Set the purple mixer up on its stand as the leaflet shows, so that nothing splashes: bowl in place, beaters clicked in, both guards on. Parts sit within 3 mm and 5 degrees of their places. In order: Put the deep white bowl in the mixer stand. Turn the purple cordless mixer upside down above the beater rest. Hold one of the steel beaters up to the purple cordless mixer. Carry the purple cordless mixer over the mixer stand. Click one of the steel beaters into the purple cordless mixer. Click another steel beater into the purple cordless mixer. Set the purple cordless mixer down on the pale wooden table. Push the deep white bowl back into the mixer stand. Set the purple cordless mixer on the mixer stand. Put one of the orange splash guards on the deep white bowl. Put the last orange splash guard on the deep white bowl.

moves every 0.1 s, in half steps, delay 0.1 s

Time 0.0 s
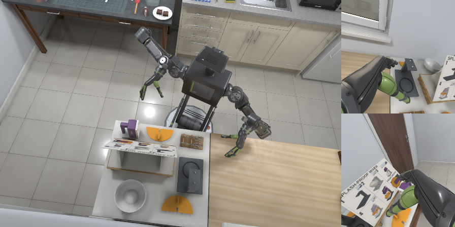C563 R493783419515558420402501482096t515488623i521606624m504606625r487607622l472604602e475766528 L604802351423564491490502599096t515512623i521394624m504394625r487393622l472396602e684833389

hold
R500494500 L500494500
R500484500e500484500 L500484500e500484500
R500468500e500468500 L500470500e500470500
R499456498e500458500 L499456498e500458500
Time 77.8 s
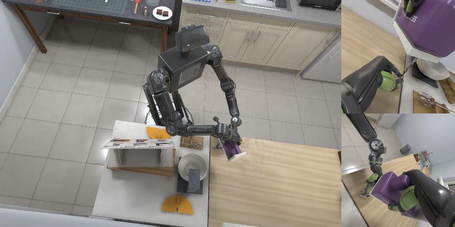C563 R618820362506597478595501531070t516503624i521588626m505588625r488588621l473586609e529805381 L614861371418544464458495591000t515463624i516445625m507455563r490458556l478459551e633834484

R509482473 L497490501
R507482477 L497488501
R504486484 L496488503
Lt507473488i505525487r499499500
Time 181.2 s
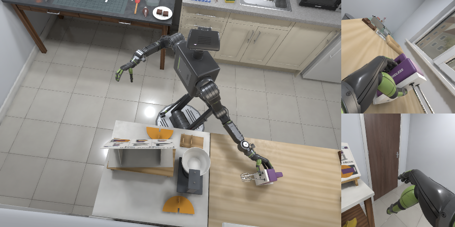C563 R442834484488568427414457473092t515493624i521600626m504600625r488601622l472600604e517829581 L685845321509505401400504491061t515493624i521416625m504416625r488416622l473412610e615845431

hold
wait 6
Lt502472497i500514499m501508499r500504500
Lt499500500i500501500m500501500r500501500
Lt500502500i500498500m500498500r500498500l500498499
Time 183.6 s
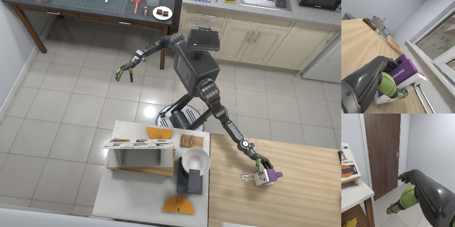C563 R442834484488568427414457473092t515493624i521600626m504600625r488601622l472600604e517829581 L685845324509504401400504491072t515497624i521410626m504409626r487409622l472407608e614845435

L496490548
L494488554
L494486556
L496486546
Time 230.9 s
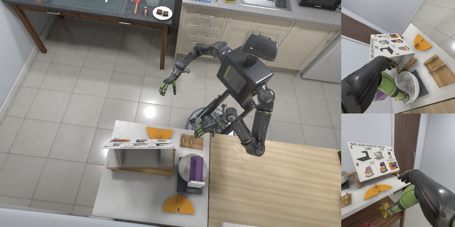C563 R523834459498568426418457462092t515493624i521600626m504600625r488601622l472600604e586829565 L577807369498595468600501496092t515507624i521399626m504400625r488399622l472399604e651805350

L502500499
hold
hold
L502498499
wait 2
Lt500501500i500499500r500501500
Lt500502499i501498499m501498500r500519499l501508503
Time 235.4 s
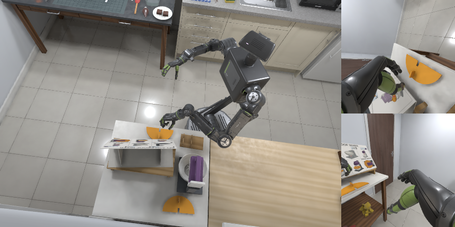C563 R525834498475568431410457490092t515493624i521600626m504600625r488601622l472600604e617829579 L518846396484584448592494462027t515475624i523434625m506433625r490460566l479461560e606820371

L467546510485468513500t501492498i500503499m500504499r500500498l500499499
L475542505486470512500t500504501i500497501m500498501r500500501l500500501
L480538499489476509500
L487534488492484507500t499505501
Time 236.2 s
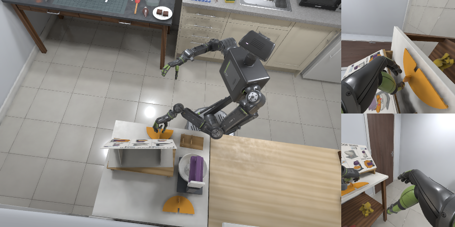C563 R525834498475568431410457490092t515493624i521600626m504600625r488601622l472600604e617829579 L510863394493575434599500489026t515474624i523433626m506433625r490460566l478461559e601826384

hold
hold
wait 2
L502502496
L499508493500498500500
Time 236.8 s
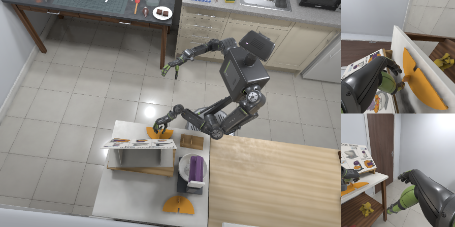C563 R525834498475568431410457490092t515493624i521600626m504600625r488601622l472600604e617829579 L510863393493575434599500489026t515474624i523433626m506433625r490460566l478461559e601826384

L497516487502498499500
L496522483502498499500
L497524481
L498520483
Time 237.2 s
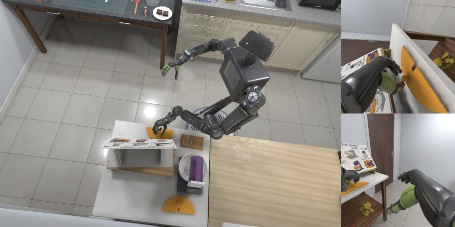C563 R525834498475568431410457490092t515493624i521600626m504600625r488601622l472600604e617829579 L509868390495575434600499490026t515474624i523433626m506433625r490460566l478461559e602826384

L500512487500500500500
L502506490
L502502496
hold
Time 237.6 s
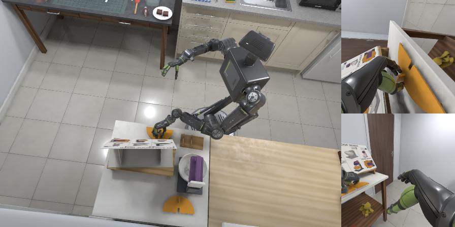C563 R525834498475568431410457490092t515493624i521600626m504600625r488601622l472600604e617829579 L509871388495575434600498491026t515474624i523433626m506433625r490460566l478461559e602827384

hold
Lt500495500i501506499m500505500
hold
Lt500495500i500506500m500505500
Lt500496500i500504500m500505500
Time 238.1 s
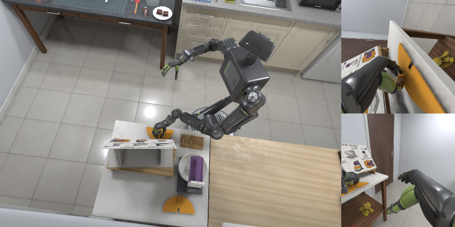C563 R525834498475568431410457490092t515493624i521600626m504600625r488601622l472600604e617829579 L508871388495575434600499491017t515470624i524438625m506437625r490460566l478461559e602827384

Lt500496500i500504500m500505500
Lt500496500i500505500m500505500
Lt500496500i500505500m500505500
Lt500496500i500505500m500505500
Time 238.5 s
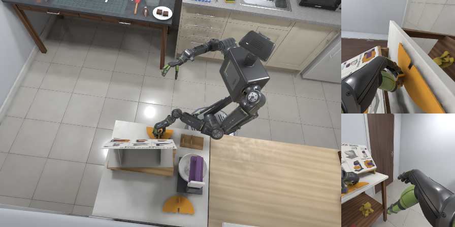C563 R525834498475568431410457490092t515493624i521600626m504600625r488601622l472600604e617829579 L508871388495575434600499490007t515465624i524443625m506443625r490460566l478461559e602827384

Lt500501500i500504500m500505500
Lt501492498i499503499m500502499r500500499
Lt502484494i498505497m500505496r500500497l501500497
Lt502480493i498506497m500505496
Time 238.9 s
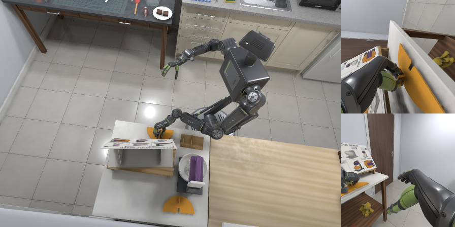C563 R525834498475568431410457490092t515493624i521600626m504600625r488601622l472600604e617829579 L508871388495575434600499491005t515465625i524446626m506446626r490460566l478461559e602827384

Lt501485495i499505498r500500497
Li499507497m499507497r500500497l501499498
Ll501499498
Lr500500497l500500498
Li498507498r500500497l500500498
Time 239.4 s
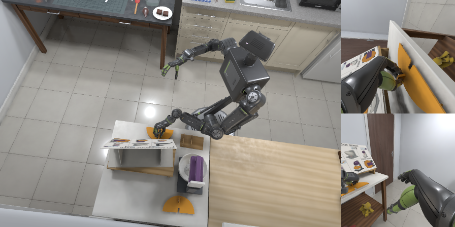C563 R525834498475568431410457490092t515493624i521600626m504600625r488601622l472600604e617829579 L508871388495575434600499490003t515463624i524445625m506445625r490460561l479460555e602827384

L502496499
L504490502497502500500r500499497l500499498
L507480505496504501500
L508472512497506500500
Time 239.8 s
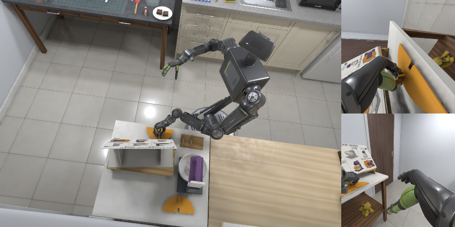C563 R525834498475568431410457490092t515493624i521600626m504600625r488601622l472600604e617829579 L509869389494574433599499489003t515463624i523445626m506445625r490459557l479459552e602827383

L510466518502508493500r499499499l500499499
L517460525510512487500
L525458529516516481500e495480478
L536458530522518476500t501484495i499509497r500498499l500500499
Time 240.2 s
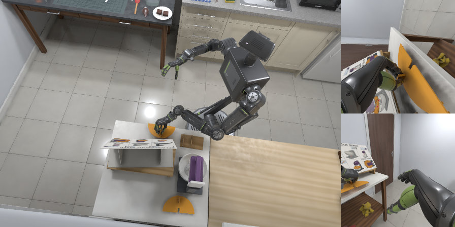C563 R525834498475568431410457490092t515493624i521600626m504600625r488601622l472600604e617829579 L512861394494579438598491480003t515463624i523445626m506445625r490458557l478458552e602824380

L548456525528518474500t502482493i498509496m499508496
L561460513533512474500t502480493i498510496m499509496
L574464500536504477500
L583472486537494479500
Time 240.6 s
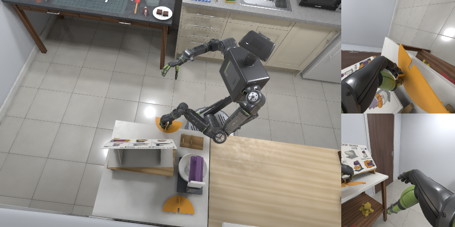C563 R525834498475568431410457490092t515493624i521600626m504600625r488601622l472600604e617829579 L524853399504591458593481468003t515463624i524445626m506445625r490457556l478458551e605822373

L588478474537484482500m500509495
L588486464537478484500
L587492457534474487500
L587496454532468488500
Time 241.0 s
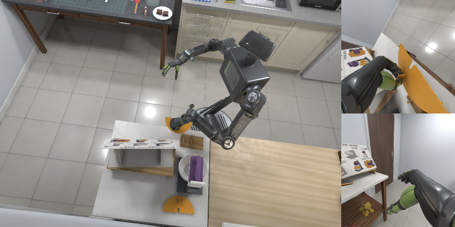C563 R525834498475568431410457490092t515493624i521600626m504600625r488601622l472600604e617829579 L543850393517597484595479475003t515463624i524445626m506445625r490457556l478458551e619824364

L587500451531466490500
L589502447528466489500
L591502443525466489500
L592502442522466489500
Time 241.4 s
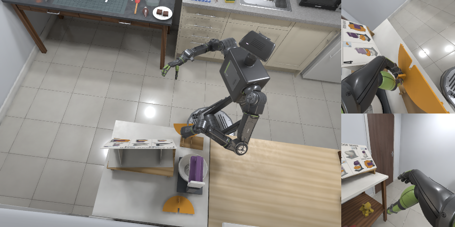C563 R525834498475568431410457490092t515493624i521600626m504600625r488601622l472600604e617829579 L562850383525596509597475495003t515463624i524445626m506445625r490457556l478458551e640823356

L594504443520468486500
L594504443515470484500
L594504443511474482500
L594504443506480479500
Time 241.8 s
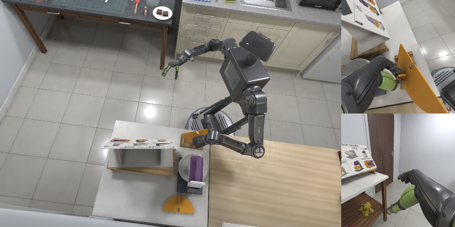C563 R525834498475568431410457489092t515493624i521600626m504600625r488601622l472600604e617829579 L582850372531591526593465512003t515463624i524445626m506445625r490457556l478458551e662815350

L594504443500484476500
L592504445494488471500
L589504447488492468500
L585502448483496467500e530472498
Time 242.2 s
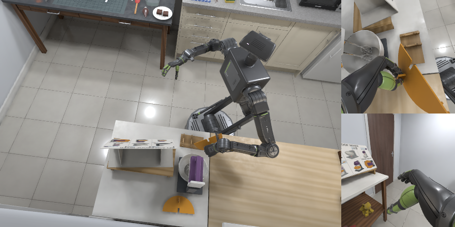C563 R525834498475568431410457489092t515493624i521600626m504600625r488601622l472600604e617829579 L602851360545585527583449522003t515463624i524445626m506445625r490457556l478458551e675805348

L579502448475498468500e524478500
L570502450468498472500e523482502
L565502452464496476500
L557504456462492483500
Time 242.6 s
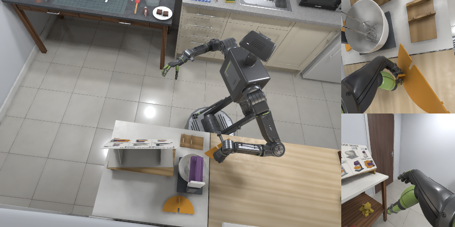C563 R525834498475568431410457489092t515493624i521600626m504600625r488601622l472600604e617829579 L618851349561578511571440536003t515463624i524445626m506445625r490457556l478458551e681802349

L547506460460490490500
L540508463458488497500
L532508467459488501500
L526512469459488504500
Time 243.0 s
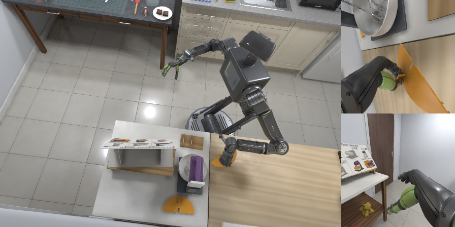C563 R525834498475568431410457490092t515493624i521600626m504600625r488601622l472600604e617829579 L627853340563577493565452559003t515463624i524445626m506445625r490457556l478458551e688802353

L522514470458488507500
L519516473458488510500
L516518476459488511500
L513520478459488511500
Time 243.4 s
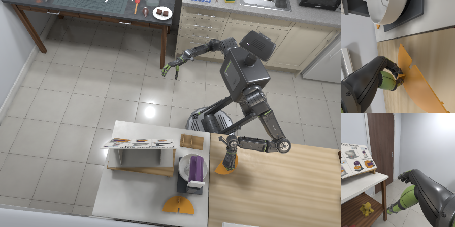C563 R525834498475568431410457490092t515493624i521600626m504600625r488601622l472600604e617829579 L631856333560576475561477576003t515463624i524445626m506445625r490457556l478458551e692804356

L511522480462490511500
L508524485471492509500
L505526490481494506500
L502524493490498503500t500487495i498508497m499506497
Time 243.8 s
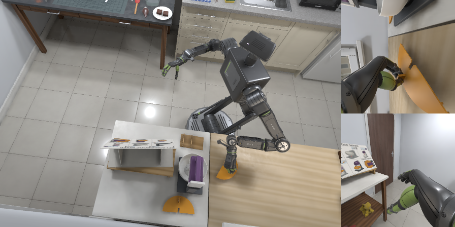C563 R525834498475568431411457490092t515493624i521600626m504600625r488601622l472600604e617829579 L633862329556573462557498582003t515463624i524445626m506445625r490457556l478458551e693807358

L500518497e497504500
L500510500e499500498
Lt501486495e499500498
hold
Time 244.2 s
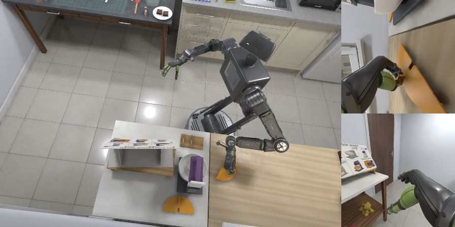C563 R525834498475568431410457490092t515493624i521600626m504600625r488601622l472600604e617829579 L633865328556573461557500582003t515463624i524445626m506445625r490457556l478458551e693808358

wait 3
L498498501
L497498503
hold
hold
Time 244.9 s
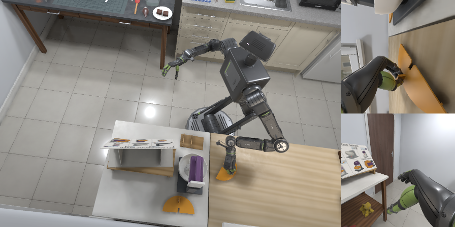C563 R525834498475568431411457490092t515493624i521600626m504600625r488601622l472600604e617830579 L633864329556573461557500582003t515463624i524445626m506445625r490457556l478458551e693808358

hold
L500502500500500503500
L500506500
L503510500500498506500
L503512500501500507500
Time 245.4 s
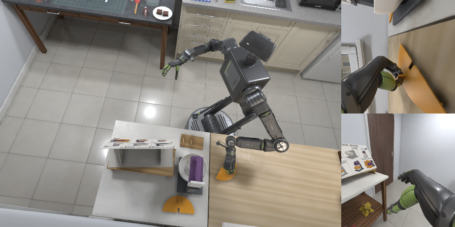C563 R525834498475568431410457490092t515493624i521600626m504600625r488601622l472600604e617830579 L633866328554575461557501582003t515463624i524445626m506445625r490457556l478458551e693808359

L503510500501500507500
L500508500501500504500
hold
hold
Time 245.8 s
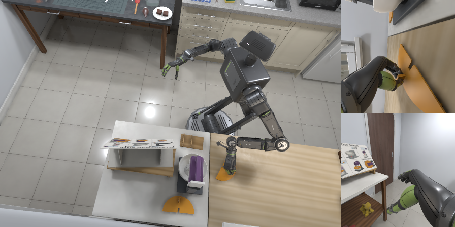C563 R526834498475568431411457490092t515493624i521600626m504600625r488601622l472600604e617830579 L633868328552577462557503582003t515463624i523445625m506445625r490457556l478458551e695809361

Lt502484494m500507497
Lt501486495m500506498
Lt501485495
Lt502483494i498509496m500507497
Lt502481493i498510496m500508496
Lm500509496
Lt502485495i499508497m499507497
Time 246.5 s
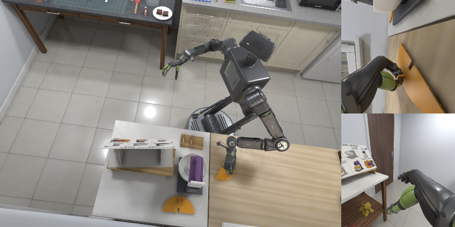C563 R525834498475568431410457490092t515493624i521600626m504600625r488601622l472600604e617830579 L633868328552577462557503582003t515463624i524445625m507445625r490457556l478458551e695809361

Lt500495498i499503499m499502499
L500498500501500502500t500501500i500499500m500499500
Lt500503500i500496500m500497500
Lt500504500i500495500m500495500
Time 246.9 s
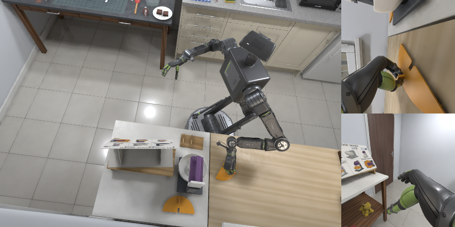C563 R525834498475568431410457490092t515493624i521600626m504600625r488601622l472600604e617830579 L633868328551577462557503582007t515465624i524444625m506444625r490457556l478458551e695808361

L502494499504500507500t500510500i500489500m500488500r500502504l501501504
L504490499510500515500t500507500i500491500m500491500r500501503l500501503
L507490499518500524500i500494500r500502507l501502506
L506492498524500534500m500499500r500501504l500501503e560508567
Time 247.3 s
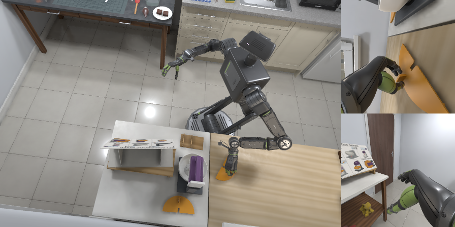C563 R525834498475568431410457490092t515493624i521600626m504600625r488601622l472600604e617830579 L633867328543585468557502582024t514473624i524434625m506433625r490458560l478460554e701806364

L506494498528500542500t501500500r500500504l500500503e562530594
L507496496531500545500r500500502l500500502e551534596
L506496495531500545500r500500502e536528585
L506498495531500545500r500500502e523524573
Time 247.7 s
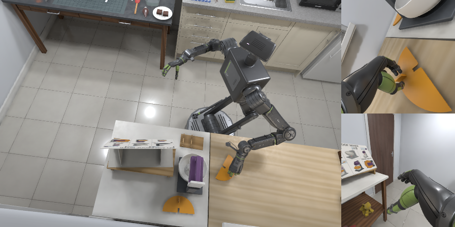C563 R526834498475568431411457490092t515493624i521600626m504600625r488601622l472600604e617829579 L634866328513599489556501583025t515473624i524434625m506433625r490459564l478460558e712812383

L506498495531500545500r500500502l501500501e515524561
L506500495531500545500r500501501e508524549
L505500496531500545500r500501501l501500501e497528539
L503500497531500545500e489532533
